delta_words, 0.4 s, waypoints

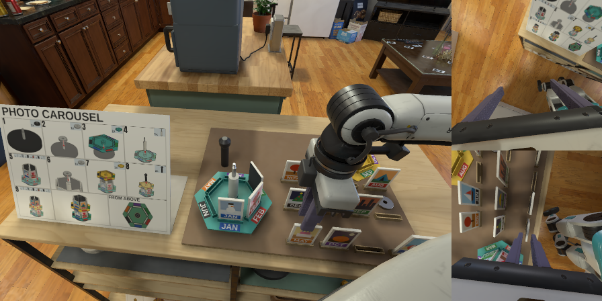R 168 423 235, 0 100 0, -11 0 -99, 22. L -472 175 58, 0 100 0, 90 0 44, 128. Base. Head -26 44. Camera 1350, 0 69 72, 100 0 0

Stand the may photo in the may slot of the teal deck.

R down 28 tipaway 0 L right 0 B500500500
